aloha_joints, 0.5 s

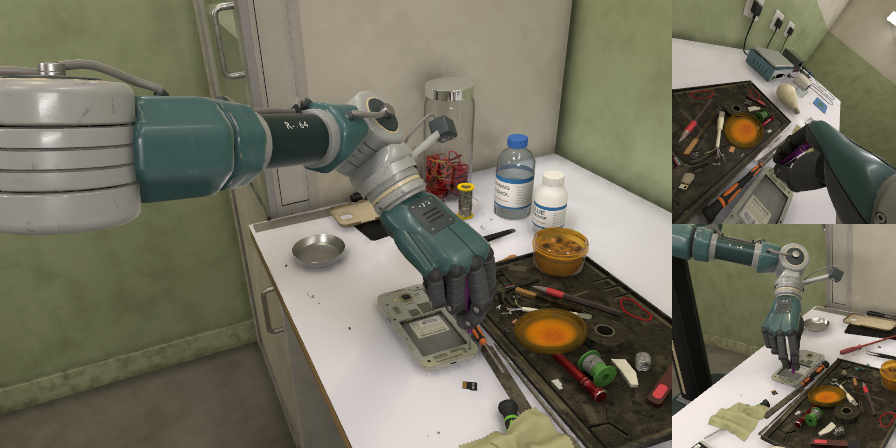R joints 92 40 -109 75 52 -88 117, 664 -335 55, 11 -12 -99, 27 -95 15, 0, tips 16 41 124, 24 54 125, 5 51 124, -10 42 58, -22 41 52. Torso joints 580. Camera 398 -757 447, 26 83 -49, 94 -33 -8
[1.604, 0.695, -1.906, 1.309, 0.906, -1.528, 2.045, 0.00, 0.016, 0.041, 0.124, 0.024, 0.054, 0.125, 0.005, 0.051, 0.124, -0.010, 0.042, 0.058, -0.022, 0.041, 0.052, 0.580]

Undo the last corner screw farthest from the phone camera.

[1.613, 0.769, -1.917, 1.408, 0.848, -1.425, 1.948, 0.00, 0.015, 0.047, 0.122, 0.023, 0.050, 0.124, 0.006, 0.050, 0.124, -0.010, 0.043, 0.058, -0.021, 0.041, 0.052, 0.579]
